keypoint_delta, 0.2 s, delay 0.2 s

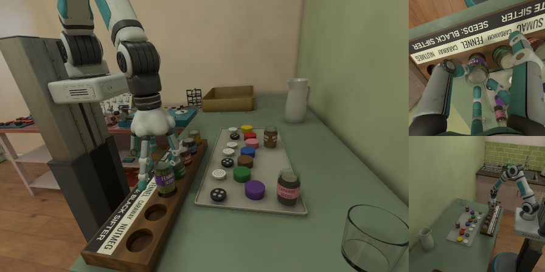R -138 250 428, 0 100 0, 99 0 14, 41, tips 0 -27 145, 90 -29 145, 17 24 146, -16 24 146, -100 -33 140. Base. Camera 390, -4 40 92, 100 9 0

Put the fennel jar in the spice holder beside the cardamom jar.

R500510500515500503485500499t500518491i500500500m489486492r511488493l500500500
